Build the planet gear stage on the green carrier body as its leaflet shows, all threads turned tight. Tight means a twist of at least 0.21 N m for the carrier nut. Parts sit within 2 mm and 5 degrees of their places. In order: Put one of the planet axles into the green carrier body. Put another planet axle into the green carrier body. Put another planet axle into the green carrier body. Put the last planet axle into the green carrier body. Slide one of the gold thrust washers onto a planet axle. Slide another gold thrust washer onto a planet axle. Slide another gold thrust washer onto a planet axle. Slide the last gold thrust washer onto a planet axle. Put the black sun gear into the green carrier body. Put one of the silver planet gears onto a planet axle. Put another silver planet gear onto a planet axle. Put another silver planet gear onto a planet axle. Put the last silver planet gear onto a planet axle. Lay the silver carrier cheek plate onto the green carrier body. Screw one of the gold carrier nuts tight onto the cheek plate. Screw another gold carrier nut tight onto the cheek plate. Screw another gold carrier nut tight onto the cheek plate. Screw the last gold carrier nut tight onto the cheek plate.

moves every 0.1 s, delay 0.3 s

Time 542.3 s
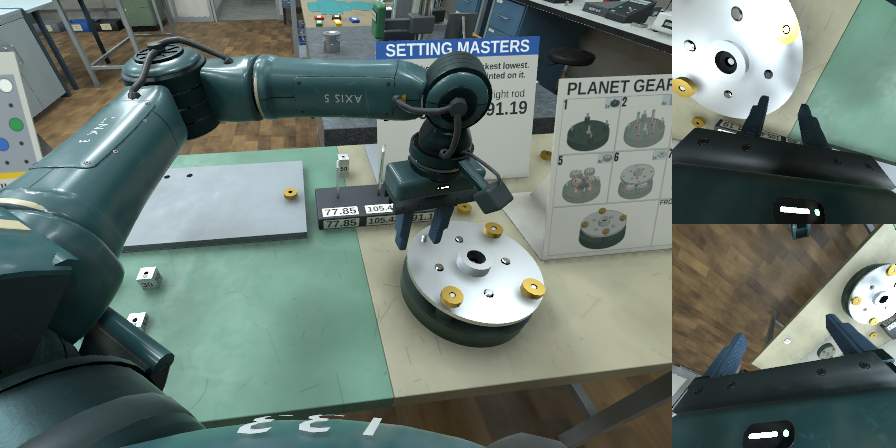C543 R609530269500600500414500550110e609487194 L529586332501600500406501467042e453536340 E530543

L454501527500450501500
L458500529500451501500
L459500536500455501500
L459500543500459500500
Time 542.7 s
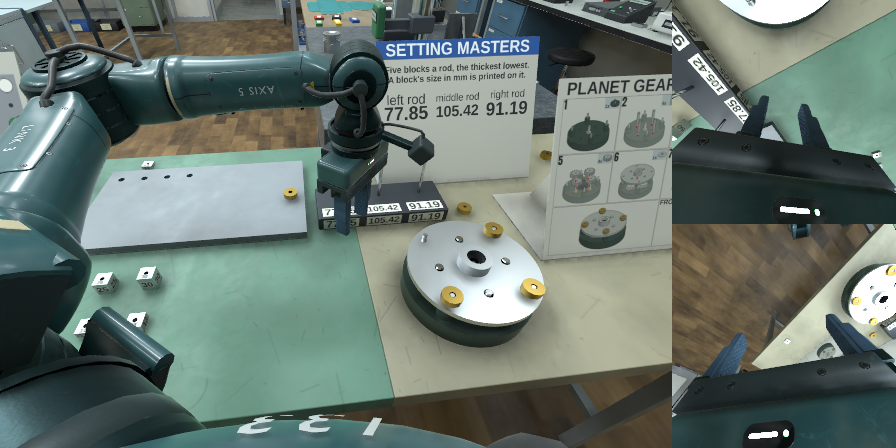C543 R609530269500600500414500550110e609487194 L505586343502600499453500412042e430536336 E530543

L465501549500458500500
L474502552500455501500
L482506548500457501500e508498504
L487510539500464501500
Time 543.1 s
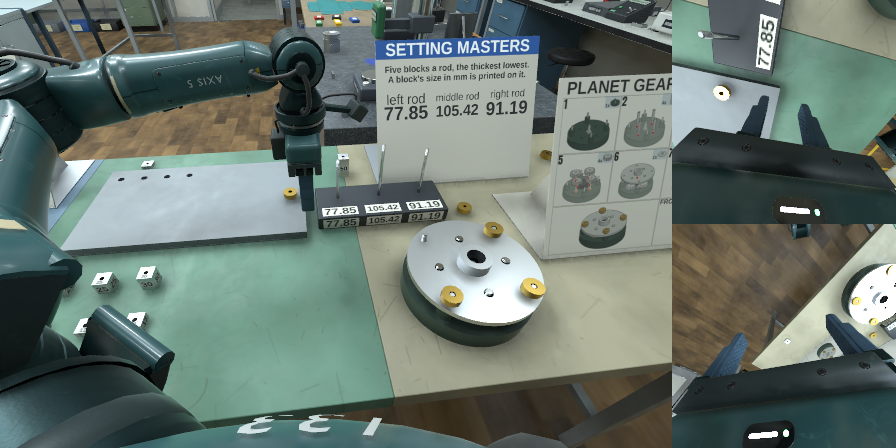C543 R609530269500600500414500550110e608486194 L487586359502600499519499402042e417537330 E530543

L491516527500479501500
L496520516501493500500
L499514508
hold
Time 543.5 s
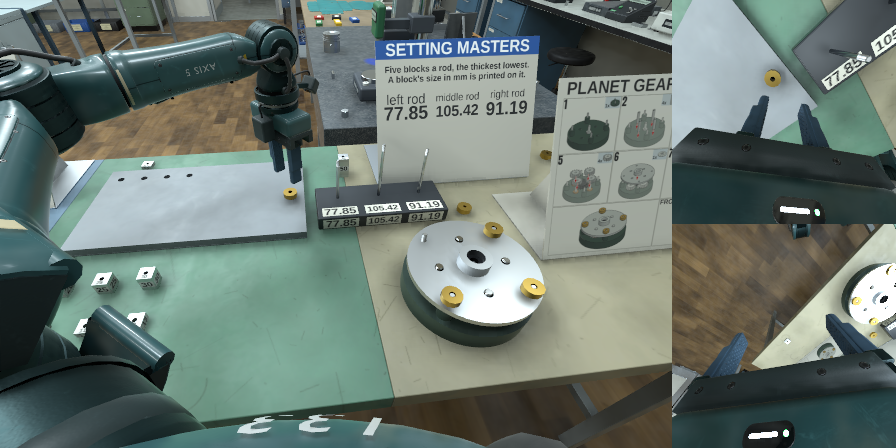C543 R609530269500600500414500550110e608486194 L478589378501600499572498431042e419537331 E530543

L501501500
hold
hold
hold
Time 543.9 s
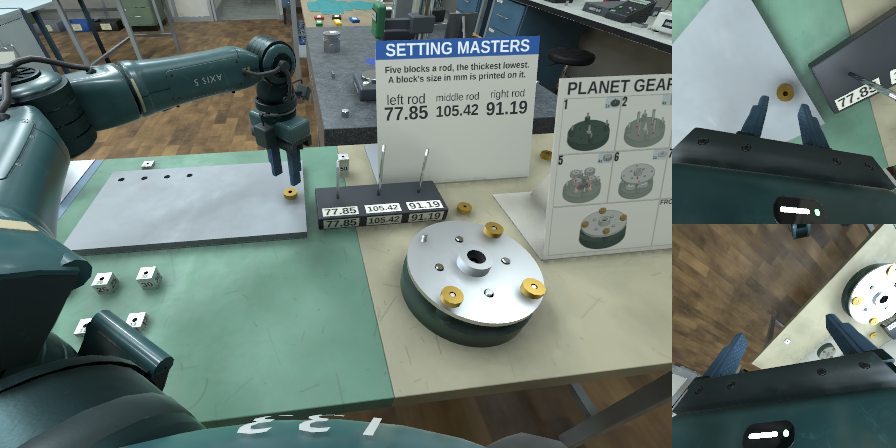C543 R609530269500600500414500550110e608486194 L476594383502600499576498435042e420539332 E530543

hold
L502512501
L503524501
L502528501
L501523500
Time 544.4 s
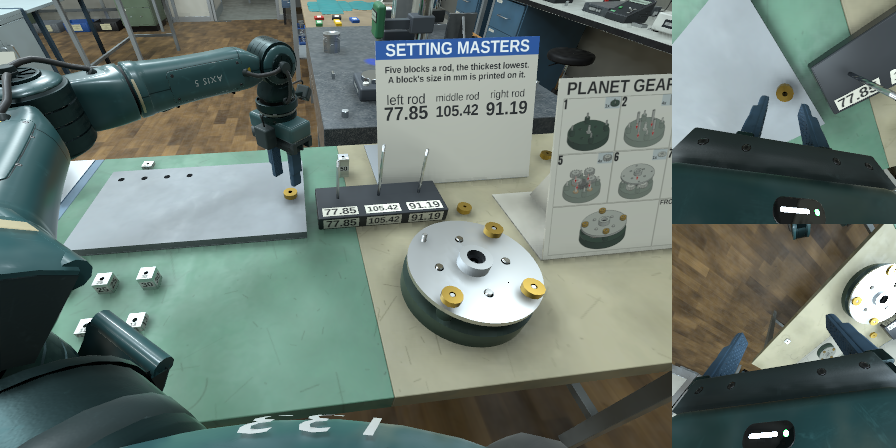C543 R609530269500600500414500550110e608486194 L477595383502600500576499435042e420539332 E530543

L500514500
L500505500500500500475
hold
hold
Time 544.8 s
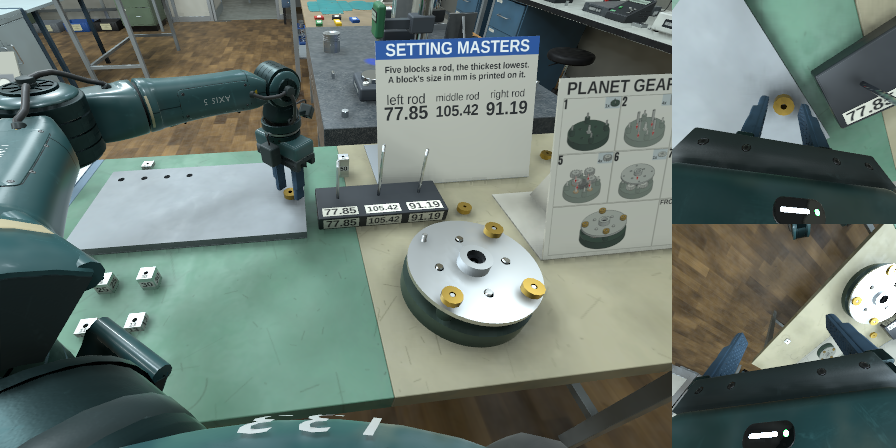C543 R609530269500600500414500550110e608486194 L478605383501600500576499435042e421542332 E530543

hold
hold
hold
L500499500
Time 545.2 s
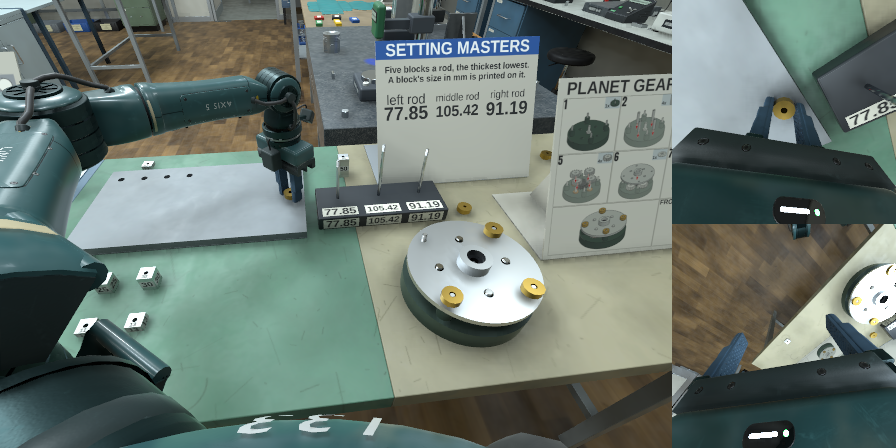C543 R609530269500600500414500550110e608486194 L478606383501600500576499435028e422543333 E530543

L500495500
L501487499
L502471496
L505457490500497500500
L513458475500484500500
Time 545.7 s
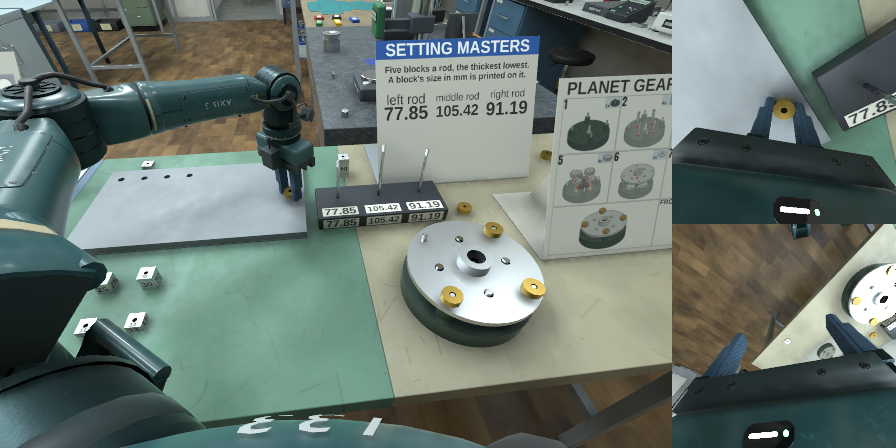C543 R609530269500600500414500550110e608486194 L478605383501600500576499435028e422543333 E530543

L521469461499471501500
L525484452499464501500e499490499
L529494449499462500500e503493501
L534499450499460500500
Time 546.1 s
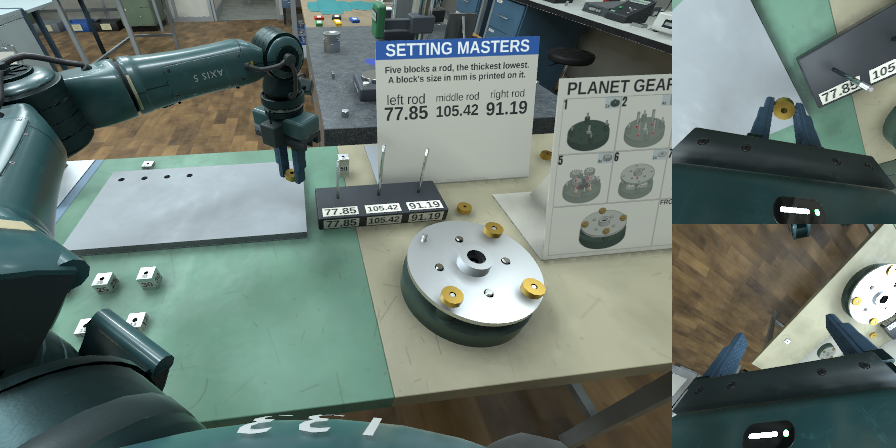C543 R609530269500600500414500550110e609486194 L482589376502600500585499448028e420538332 E530543

L540500454499459500500
L547500461500459501500
L552500469500459500500
L557500477500460500500
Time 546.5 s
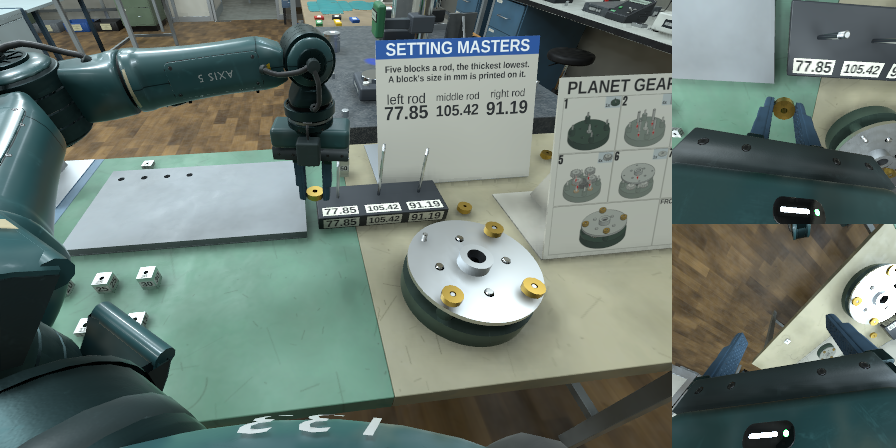C543 R609530269500600500414500550110e609486194 L495586355502600500600498502028e421535332 E530543

L559500484499460500500
L560500489500461500500
L557501492500464499500e555494501
L545504494500472499500e543496498
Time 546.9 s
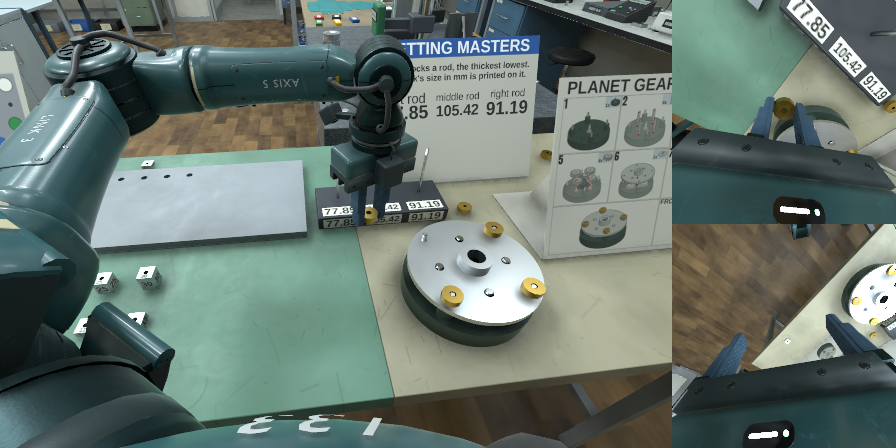C543 R609530269500600500414500550110e608486194 L518586342501600500582500557028e439534338 E530543

L530507497500481499500e528502498
L515505499
L505502500500497500500
hold
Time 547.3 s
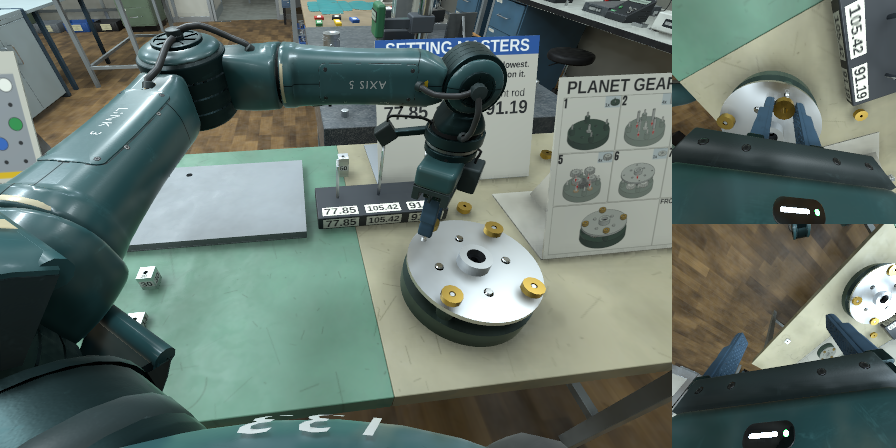C543 R609530269500600500414500550110e608486194 L539587339501600499548500588028e461532339 E530543

hold
hold
hold
hold
hold
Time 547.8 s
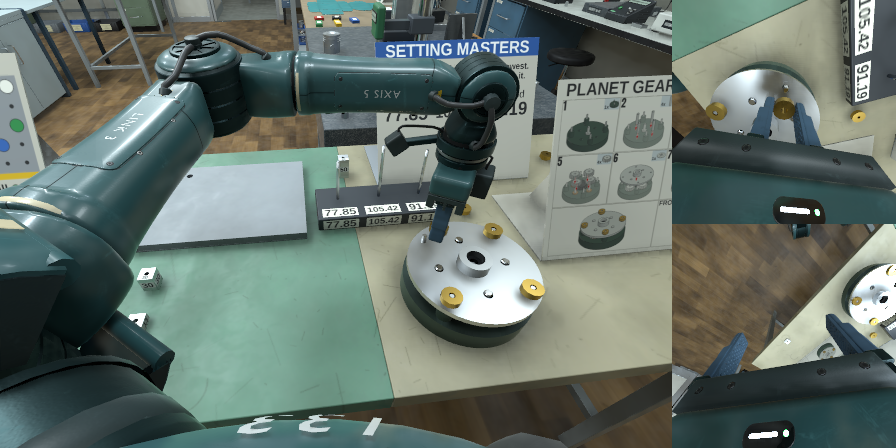C543 R609531269500600500414500550110e609487194 L541589339501600499543500590028e466534339 E530543

hold
L499500500
L496501501
L495501502501500500500
L494501502
L495501502
L495502502
L495502502
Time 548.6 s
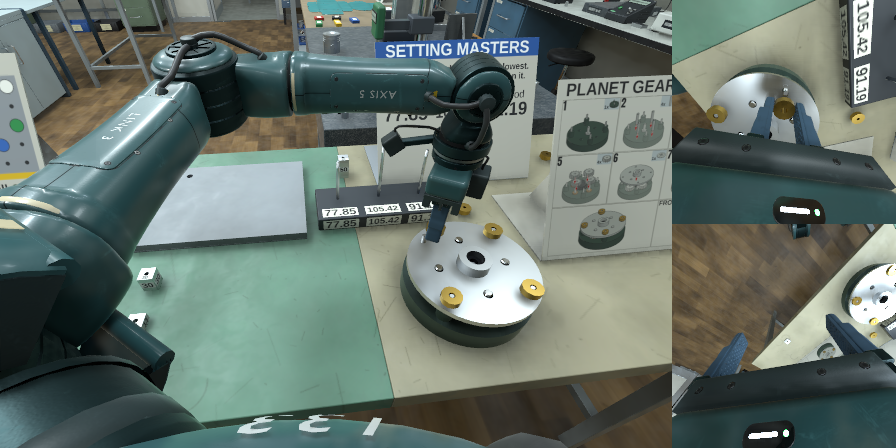C543 R609530269500600500414500550110e609487194 L540589339501600500543500590028e464534339 E530543

L495502501501500499500
L498503501
L500504500500500500500
L500505500
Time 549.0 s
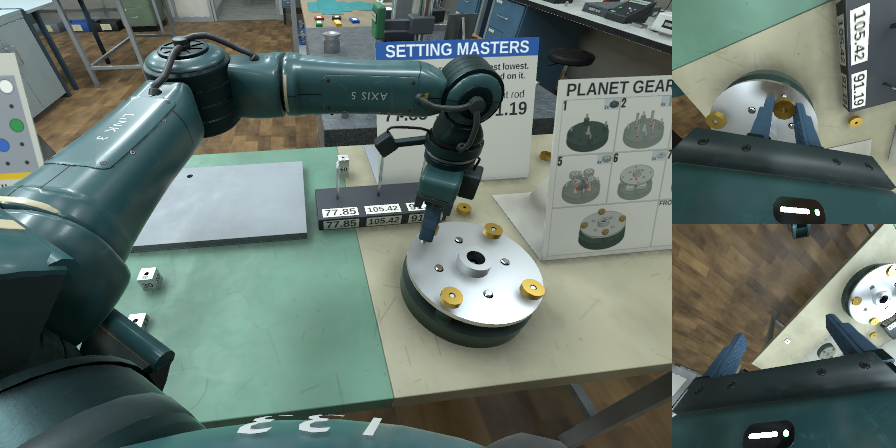C543 R609530269500600500414500550110e609487194 L538590340501600500543500590028e462535339 E530543

L500505500
L500505500
L500505500
L500505500
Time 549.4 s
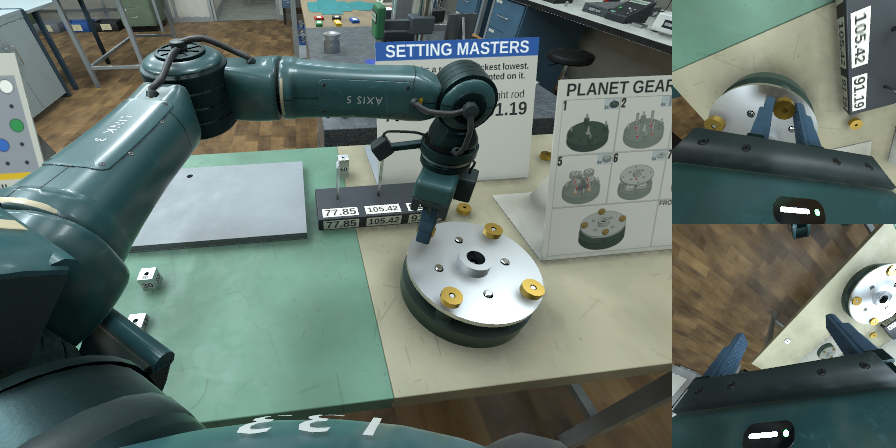C543 R609531269500600500414500550110e609487194 L537591340502600501543499590028e461535339 E530543

L500504500
hold
hold
L500502500500523500500
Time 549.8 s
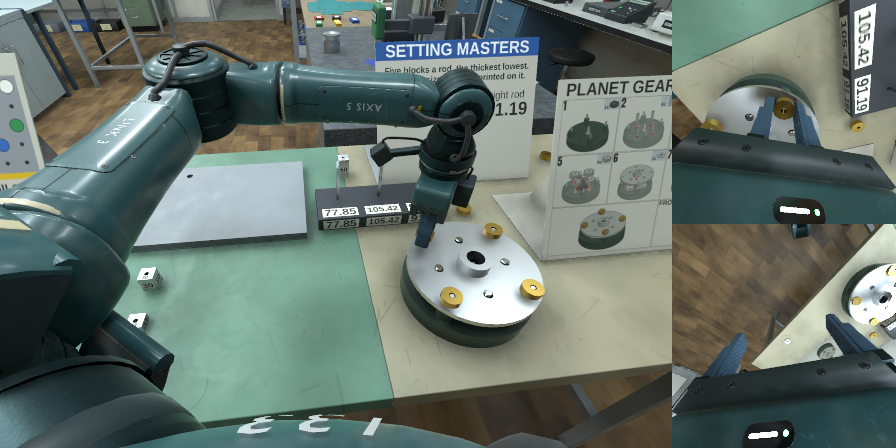C543 R609531269500600500414500550110e609487194 L537594340502600501543499590028e461536339 E530543

L500502500500545500500
L500502500500555500500
L500502500500556500500
L500502500500556500500
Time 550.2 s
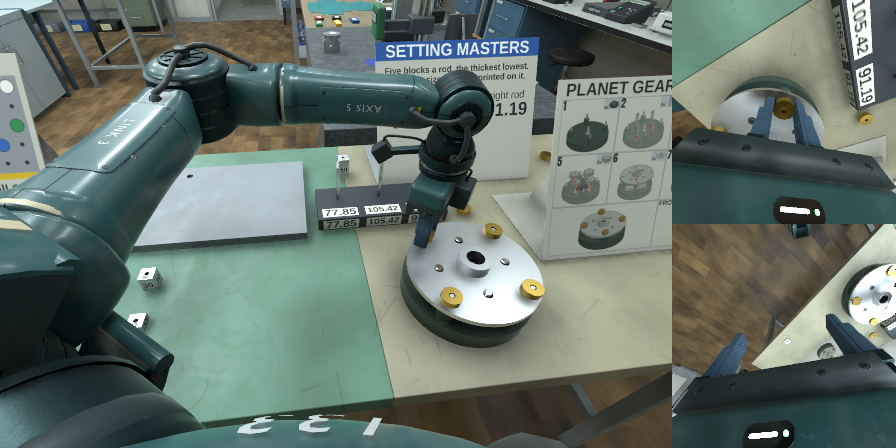C543 R609531269500600500414500550110e609487194 L537594340502600501561498579028e461537340 E530543

L500503500500556500500
L500503500500555499500
L501503500500556499500
L501503500500556499500
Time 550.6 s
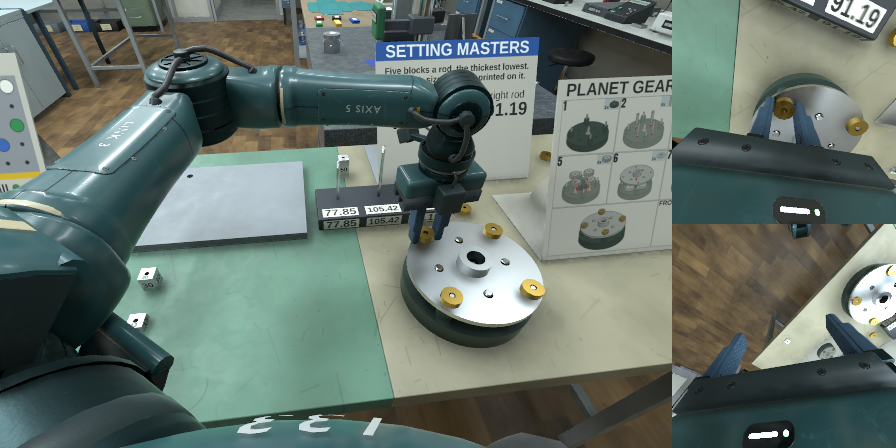C543 R609530269500600500414500550110e609487194 L537594340502600500599498510028e461538340 E530543

Re499500500 L501503500500556499500e501499500
L501503500500556499500
L501503500500556499500
L501503500500556499500
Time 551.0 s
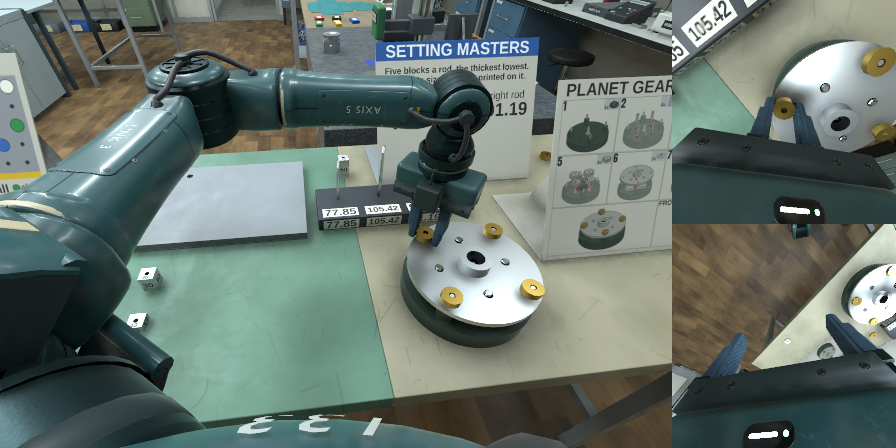C543 R609530269500600500414500550110e609487194 L537594340502600499576498435028e461538340 E530543

L501503499500556499500
L501503499499556500500
L501503499499557500500
L501503499500557499500
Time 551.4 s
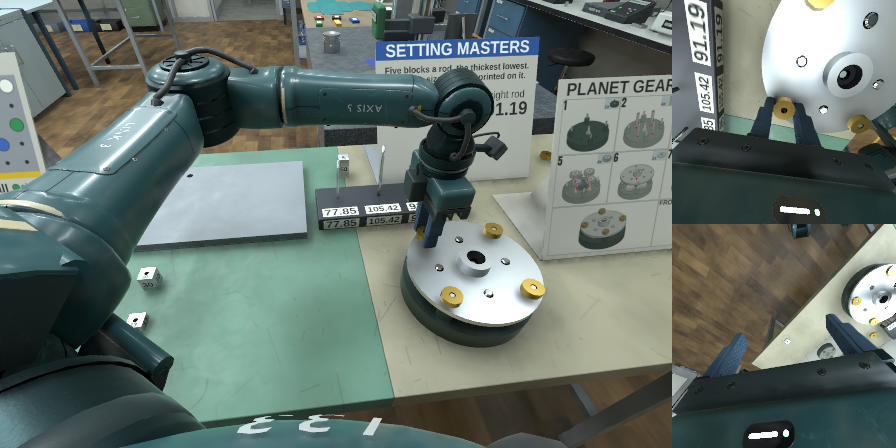C543 R609530269500600500414500550110e608486194 L537593340501600499505499400028e461538340 E530543

L501503499500556500500
L501503499499556500500
L501503499499556500500
L501503499500556500500
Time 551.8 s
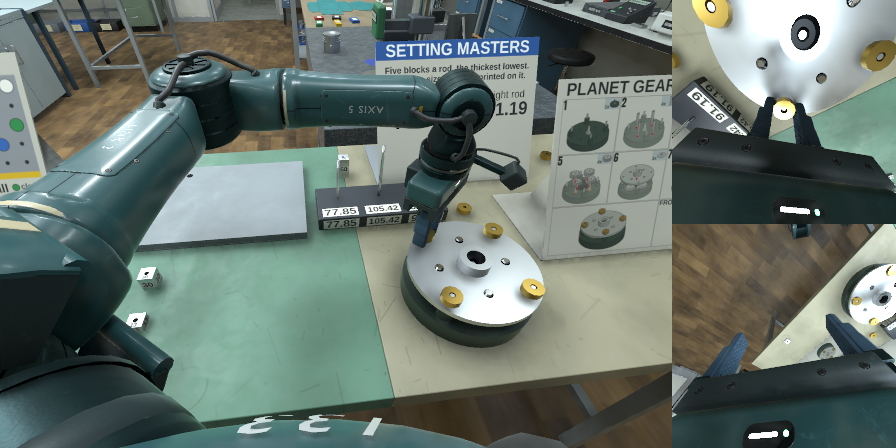C543 R609530269500600500414500550110e608486194 L537594340501600499431500428028e462539340 E530543

L501503499500556500500
L500503499499556500500e499499500
L500503499499556500500
L500503499500556500500
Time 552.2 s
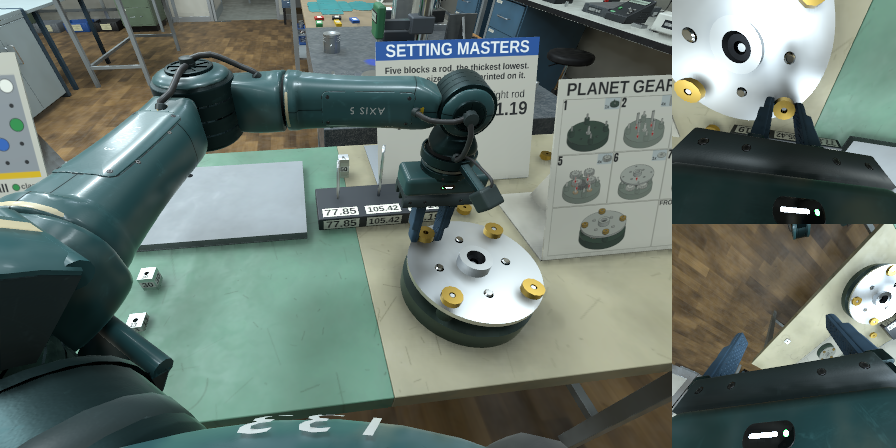C543 R609530269500600500414500550110e608486194 L537594341500600500400500500028e462539340 E530543

L500503499500556500500
L500503499500556500500
L500503499500553500500
L500503499500534500500
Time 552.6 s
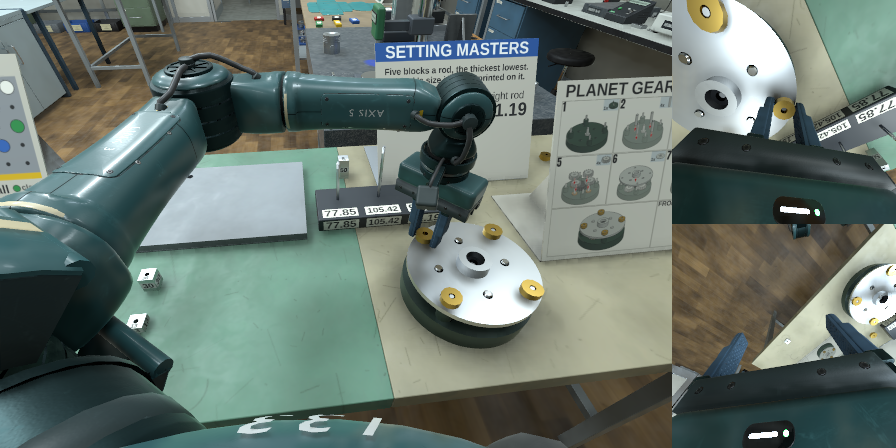C543 R609531269500600500414500550110e609487194 L537594341500600501431500573028e462539340 E530543

hold
hold
hold
L500500500
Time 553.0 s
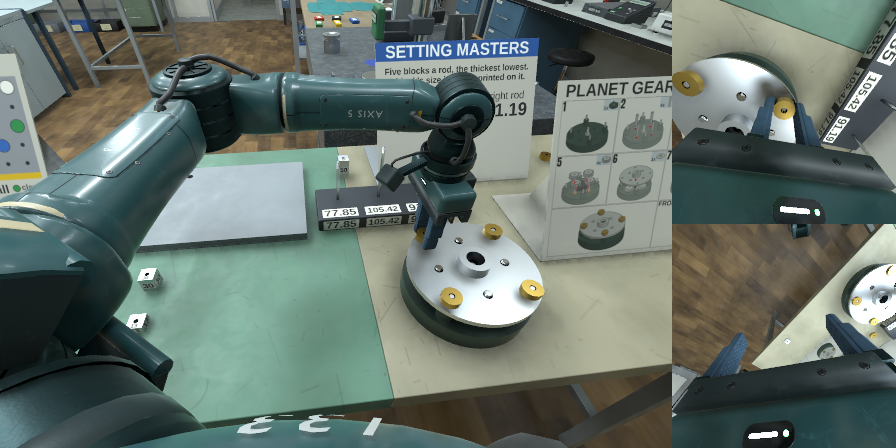C543 R609531269500600500414500550110e609487194 L537594340501600501484499599028e462540340 E530543

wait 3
L500501500500499500511
L500502499500495500500
L500502499500476500500
L500501500500455500500
L500500501500445499500
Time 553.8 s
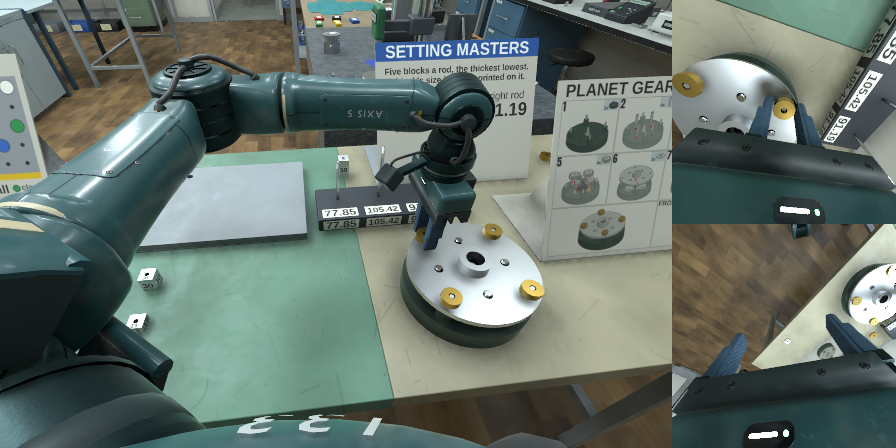C543 R609531269500600500414500550110e609487194 L537594340501600501483499599035e461540340 E530543

L500500500500443499500
L500500500500443499500
L500500500500443500500
L500500500500443500500
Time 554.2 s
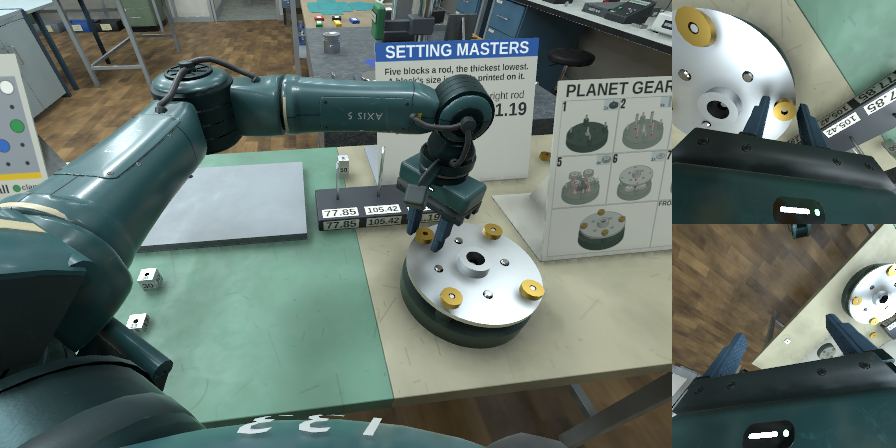C543 R609531269500600500414500550110e608487194 L537595340501600501428500569039e461540340 E530543

L500500500500444499500
L500500500500443499500e499497501
L500500500500443499500
L501500500500443500500
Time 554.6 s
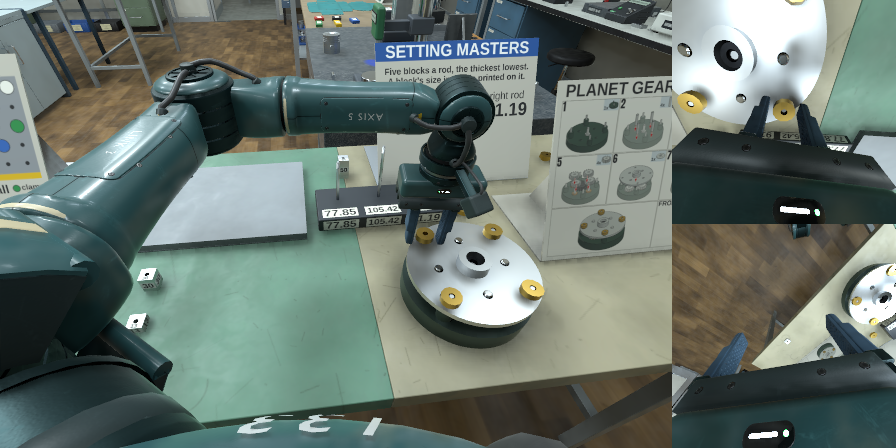C543 R609531269500600500414500550110e608487194 L537595340501600501400501492039e462541340 E530543

L500500500500444500500
L500500500500444499500
L500500500500443499500
L500500500500443500500
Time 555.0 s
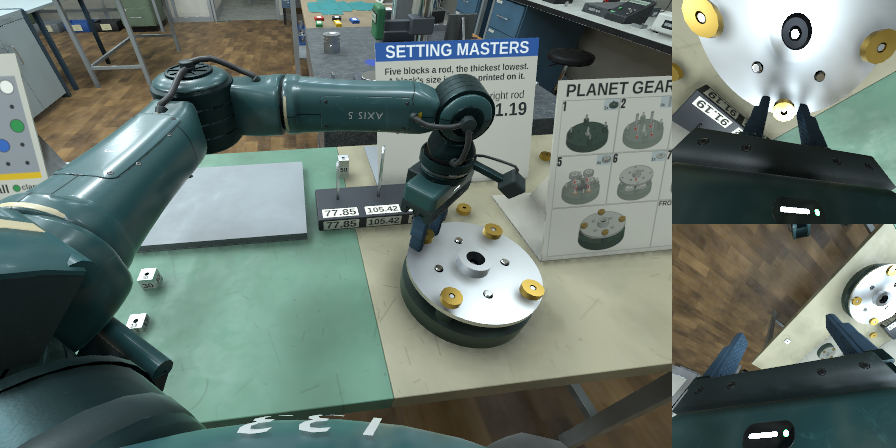C543 R609531269500600500414500550110e608487194 L538595340501600501439501421039e462540340 E530543

L500500500500443500500
L500500500500443499500
L500500500500443499500
L500500500500443500500
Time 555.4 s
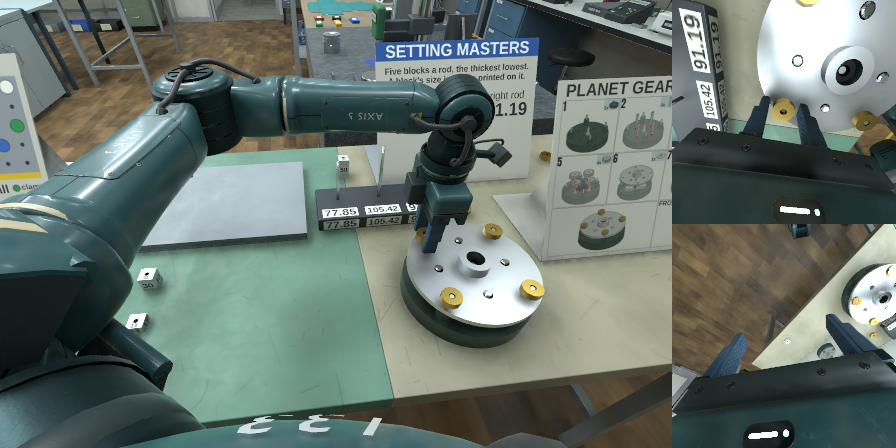C543 R609531269500600500414500550110e609487194 L537595340501600500517500401039e462541340 E530543

L500500500500443500500e502498500
L500501500500444500500
L500500500500444500500
L500500500500443500500
